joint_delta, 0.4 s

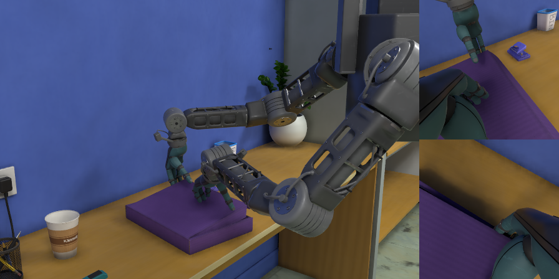R joints 36 42 -37 74 46 -94 67, 534 -378 838, -42 37 -83, 46 -70 -55, 96, tips 15 -12 123, 20 105 124, 4 109 125, -12 107 121. L joints 33 4 -64 84 43 -53 19, 409 -208 849, -29 -29 -91, -67 75 -3, 96, tips 15 12 123, 21 -106 124, 4 -106 125, -13 -107 121. Torso joints 400. Base. Camera 368 1159 1374, 5 -97 -24, -100 -5 -1

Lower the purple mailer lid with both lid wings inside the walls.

R574456515336569453383499t500499499i500487503m500526489r500500501 L500500500501500500500500t500499500i500500500m500500500r500500500 B500500500
